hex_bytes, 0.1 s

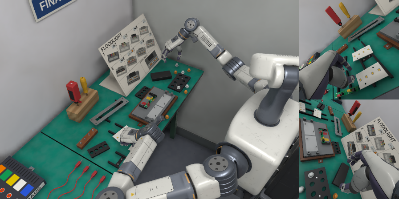R 127 899 1185, 0 100 0, -97 0 -24, 65, tips 15 7 124, 23 87 126, 6 87 125, -10 40 66, -22 39 60. L -85 1000 680, -10 99 7, 84 12 -53, 6, tips 15 -31 124, 15 -62 126, 7 -44 74, -10 -40 66, -22 -39 59. Base. Camera 1068, 0 72 69, 100 0 0

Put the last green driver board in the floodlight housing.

8008008008008008005118008008008008008008008008008008008008008008006E98508267F481081CEF1800800800800800800800800800800800800800800800800800800
